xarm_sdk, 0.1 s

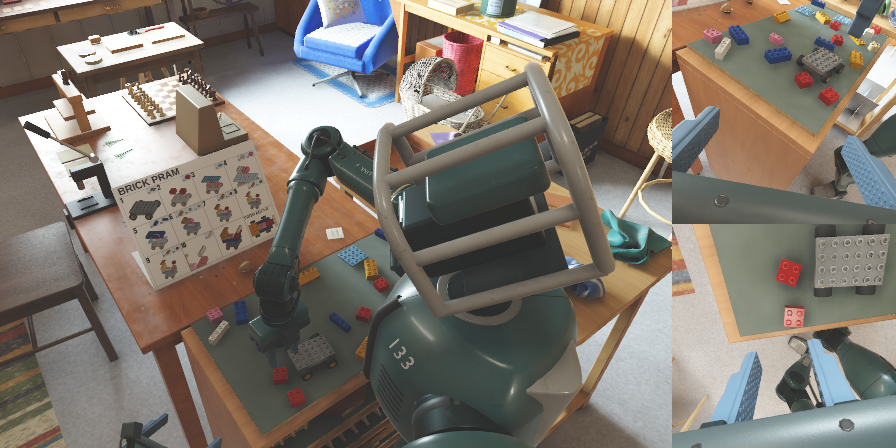R 330 -183 182, 0 0 -100, -72 -70 0, 42. L 485 -21 149, -30 -84 -45, -94 34 0, 110. Base. Camera 169 450 1055, 6 -77 -64, -100 -7 -1
right.set_servo_cartesian([330.2, -182.5, 181.8, -179.8, -0.1, -45.7])
right.set_gripper_position(328)
left.set_servo_cartesian([484.7, -21.0, 148.9, 179.9, -63.4, -109.6])
left.set_gripper_position(850)
base.move(0.0, 0.0, 0.0)

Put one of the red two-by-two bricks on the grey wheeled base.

right.set_servo_cartesian([320.3, -184.3, 124.8, -179.8, -0.1, -55.7])
base.move(-0.1, 0.0, 0.0)
